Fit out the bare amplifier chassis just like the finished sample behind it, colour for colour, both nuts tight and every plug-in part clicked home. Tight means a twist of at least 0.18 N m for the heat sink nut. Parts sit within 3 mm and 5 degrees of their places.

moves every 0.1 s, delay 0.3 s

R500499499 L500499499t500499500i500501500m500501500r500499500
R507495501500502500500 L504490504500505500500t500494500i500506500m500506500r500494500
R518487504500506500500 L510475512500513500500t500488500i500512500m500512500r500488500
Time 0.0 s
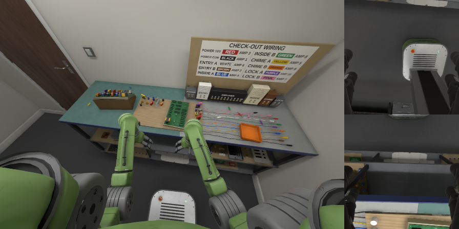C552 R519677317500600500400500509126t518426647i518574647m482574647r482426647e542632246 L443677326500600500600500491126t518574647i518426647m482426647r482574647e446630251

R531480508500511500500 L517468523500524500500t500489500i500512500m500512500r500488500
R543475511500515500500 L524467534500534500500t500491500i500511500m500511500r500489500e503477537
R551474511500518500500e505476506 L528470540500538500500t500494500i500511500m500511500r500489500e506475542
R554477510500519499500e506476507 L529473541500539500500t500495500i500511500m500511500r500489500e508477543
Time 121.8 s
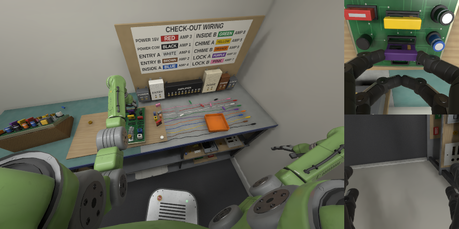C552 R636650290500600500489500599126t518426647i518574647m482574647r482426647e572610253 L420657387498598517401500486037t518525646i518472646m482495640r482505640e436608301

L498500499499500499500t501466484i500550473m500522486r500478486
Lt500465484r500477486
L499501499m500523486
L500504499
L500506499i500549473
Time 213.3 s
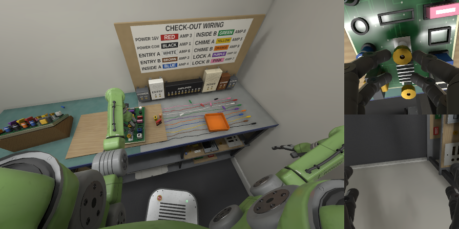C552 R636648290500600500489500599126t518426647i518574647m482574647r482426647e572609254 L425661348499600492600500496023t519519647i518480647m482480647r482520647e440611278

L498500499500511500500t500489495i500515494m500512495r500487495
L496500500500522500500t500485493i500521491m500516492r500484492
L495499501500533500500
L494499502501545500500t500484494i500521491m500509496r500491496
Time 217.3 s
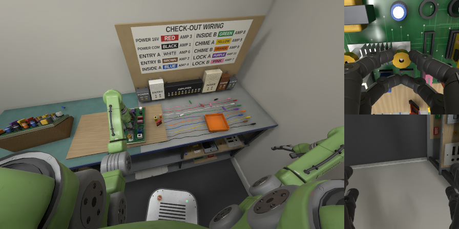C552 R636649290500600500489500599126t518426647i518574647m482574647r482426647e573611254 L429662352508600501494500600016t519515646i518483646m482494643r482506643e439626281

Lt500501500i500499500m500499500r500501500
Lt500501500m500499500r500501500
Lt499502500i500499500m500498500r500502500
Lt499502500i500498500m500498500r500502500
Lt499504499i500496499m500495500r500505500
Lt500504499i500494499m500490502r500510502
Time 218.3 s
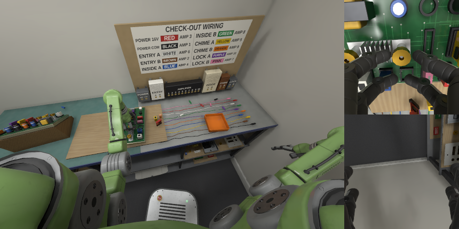C552 R636649290500600500489500599126t518426647i518574647m482574647r482426647e572611254 L429662352509600501494500600030t519523646i518476646m482484644r482516644e439626281

hold
hold
Lr500501500
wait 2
L502500499500501500500t500495500i500504500m500504500r500496500
L505501498500503500500i500505500
L504500498500504500500t500495500m500504500r500495500
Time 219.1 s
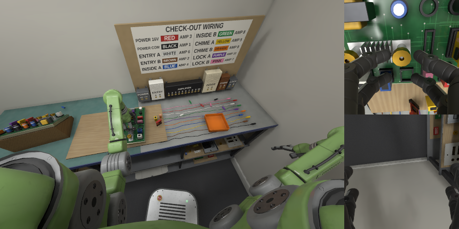C552 R636649290500600500489500599126t518426647i518574647m482574647r482426647e572611254 L429662352509600501494500600029t519523647i518478647m482478646r482522646e439626281

L501499499500503499500i500505500m500504500r500495500
L500500499500502499500t499500500i500500499m500504500r500495500e500496500
L499500499500502500500t500495498i500508497m500506498r500495498
Lt500489496i500515494m500512495r500489495
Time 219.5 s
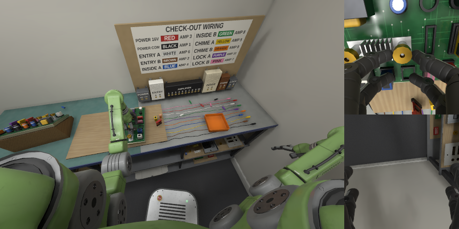C552 R636649290500600500489500599126t518426647i518574647m482574647r482426647e572611254 L431662352509600500498500600022t519519647i518481647m482482646r482518646e439626281

Lt500485494i500521492m500516492r500484492
L500499499m500513494r500487494
Lt500485495i500521492
Lr500492497
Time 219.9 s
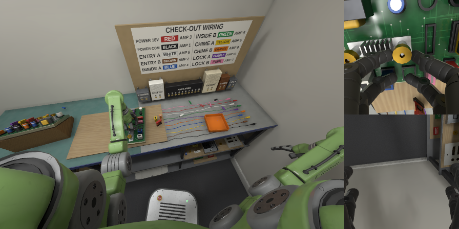C552 R636650290500600500489500599126t518426647i518574647m482574647r482426647e572612254 L431663352509600500500500600019t519517646i518482646m482491643r482509643e439626281

hold
L500499499500501500500
hold
L500499499500501500500
L500499498500503500500
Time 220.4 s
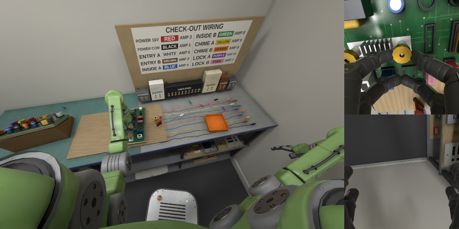C552 R636650290500600500489500599126t518426647i518574647m482574647r482426647e572612254 L431663352509600500500500600018t519517647i518483646m482494642r482506642e439626281

L500499498501505500500
L499500498500506500500
L499499498500506500500
L500499498500505500500
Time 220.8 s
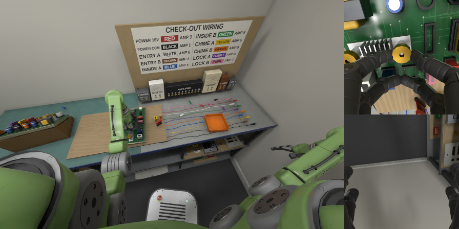C552 R636650290500600500489500599126t518426647i518574647m482574647r482426647e572612254 L431663352509600500504500600018t519517647i518482646m482494642r482506642e440626280

L500500498500506500500
L499500498500506500500
L499499498500506500500
L499499498500506500500
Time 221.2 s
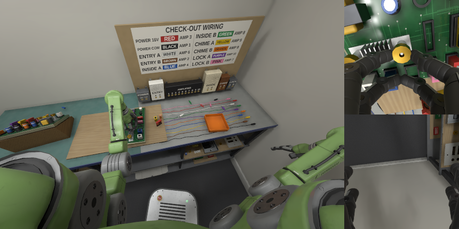C552 R636650290500600500489500599126t518426647i518574647m482574647r482426647e572612254 L431663351509600499513500599018t519517647i518483646m482494642r482506642e439626280

L499500498500506500500
L499500498500506500500
L499499498500506500500
L499499498500506500500
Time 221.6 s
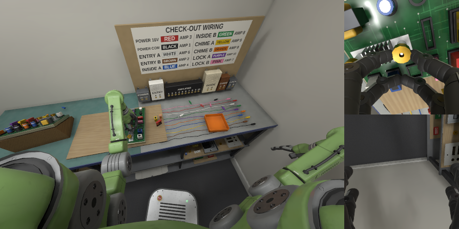C552 R636650290500600500489500599126t518426647i518574647m482574647r482426647e572612254 L431663351509600498521500598018t519517647i518483646m482494642r482506642e439626281

L499500498500506500500
L500500498500506500500
L500499498500505500500
hold
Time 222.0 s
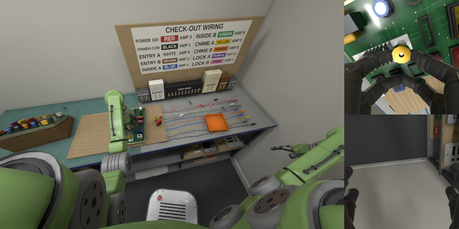C552 R636650290500600500489500599126t518426647i518574647m482574647r482426647e572612254 L430663351508600498530500595018t520517647i518482646m482494642r482506642e439625281

hold
hold
hold
hold
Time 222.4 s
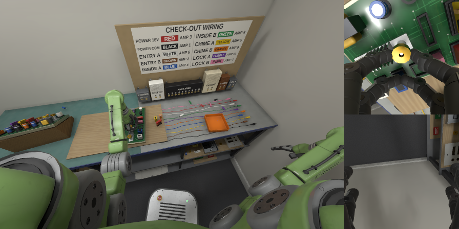C552 R636650290500600500489500599126t518426647i518574647m482574647r482426647e572612254 L431663350508600497534500594018t520517647i518482646m482494642r482506642e439625280

L499500499500502500500
L499500499500504500500
L499499498500506500500
L499499498500508500500t498486494i501520492m500507497r500493497
L499500498500509500500e500496500
L499500498500510500500
L498499498500510500500i501521492m500508497
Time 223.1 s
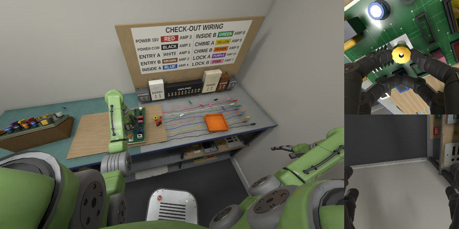C552 R636650290500600500489500599126t518426647i518574647m482574647r482426647e572612254 L430663350508600497540500592018t520517647i518482647m482494642r482506642e439625281

L497499499501509500500i501522491m500509496r500492496
L497500500501509500500
L497499500500510500500
L497499500500510500500
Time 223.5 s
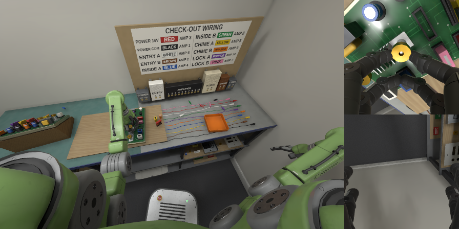C552 R636651290500600500489500599126t518426647i518574647m482574647r482426647e572612254 L430663350507600495553500585017t518515646i518483647m482494642r482506642e439625281

L497499500500508500500
L496499501501507500500
L496499501501505500500i501521492m500508497
hold
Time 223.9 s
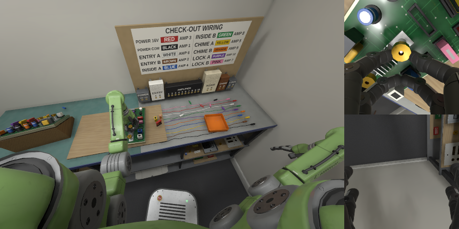C552 R636651290500600500489500599126t518426647i518574647m482574647r482426647e572612255 L430663349507600494563500577016t518515646i518483647m482494642r482506642e439624281

hold
L495499502500500500500t500491496i500516494m500506497r500494497
L494499502500498500500t500497499i500506498m500502499r500498499
L495499502501496500500t500501500i500499500m500499500r500501500
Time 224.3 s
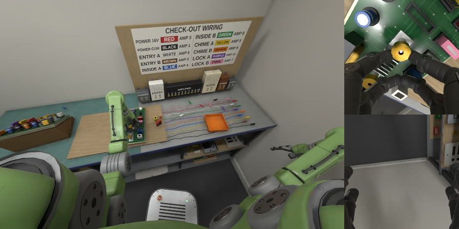C552 R636651290500600500489500599126t518426647i518574647m482574647r482426647e572612255 L430663349507600494567500574016t518515646i518482647m482494643r482506642e439624281

L496499502501493500500t500501500m500499500r500501500
L498499503500483500500t500501500i500499500m500498500r500502500
L500499503500472500500t500501500i500499500m500498500r500502500
L501499504500461500500t500504499i500496499m500492501r500508501
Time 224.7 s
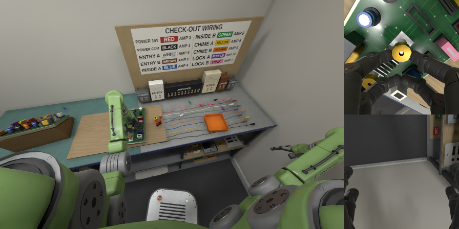C552 R635651290500600500489500599126t518426647i518574647m482574647r482426647e571612254 L429663349507600495563500577021t518517647i518480647m482493643r482507643e439624281

L501499505500454500500t501504499i500496499m500489502r500510502
L500499505500456500500i500497500m500489503r500511503
L499500504500463500500t500501500i500500501m500492502
L499500502500477500500i500501500m500495502r500505502
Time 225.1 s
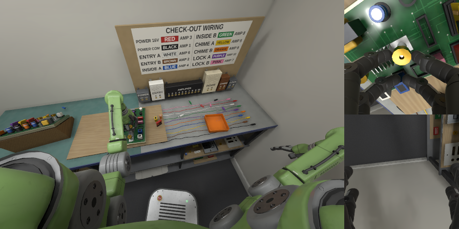C552 R636651290500600500489500599126t518426647i518574647m482574647r482426647e572612254 L430663351509600498520500598027t518521646i518478647m482488643r482512643e439622279

L499499501501490500500r500503501
L500500499501500500500
L500500498500505500500
L500499498500506500500
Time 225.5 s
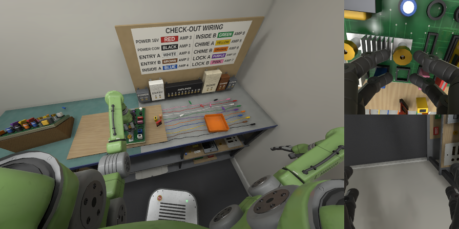C552 R636651290500600500489500599126t518426647i518574647m482574647r482426647e572612254 L430663353509600502474500597030t518523646i518477647m482479646r482521646e439621279

L499499498500505500500
L499500499500503500500
hold
hold
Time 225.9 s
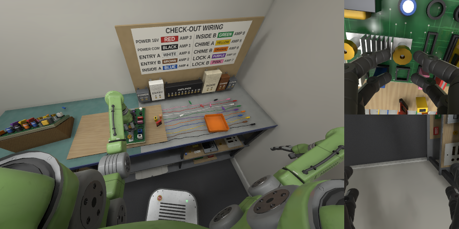C552 R636651290500600500489500599126t518426647i518574647m482574647r482426647e572612254 L430663353509600502480500598029t518523646i518477647m482478647r482522646e439621279

L500499499
Lt500498500i500503500m500503500r500498500
Lt500493500i500508500m500508500r500492500
Lt500489500i500511500m500511500r500489500
Lt500499500i500503499m500504499r500497499
Lt500492496i500514493m500512494r500489494
